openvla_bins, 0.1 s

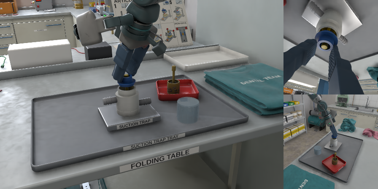R -59 -52 723, -32 70 64, -66 32 -68, 30. Base. Camera 379, -3 -91 -40

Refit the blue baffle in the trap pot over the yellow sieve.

128 129 129 128 128 128 0 128 128 128
